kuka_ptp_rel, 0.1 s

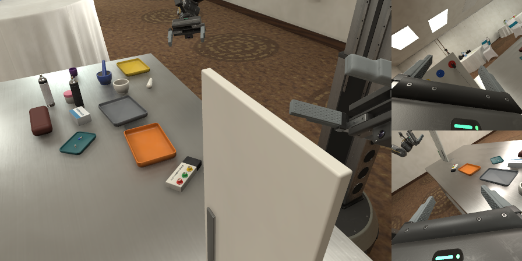R joints 11 62 -49 81 -13 43 -137, 453 -364 171, 47 84 -28, 85 -52 -12, 110. L joints 48 54 -101 65 68 18 -142, 640 427 358, 84 -46 29, -9 -64 -76, 110. Torso joints 943. Camera 925 653 531, -36 -74 -56, -89 46 -3

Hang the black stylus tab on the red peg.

R: PTP_REL {A1 -0.08, A2 0.04, A3 0.03, A4 0.08, A5 0.06, A6 -0.02, A7 0.00}
L: PTP_REL {A1 -0.05, A2 0.09, A3 -0.03, A4 0.11, A5 0.10, A6 0.00, A7 -0.04}
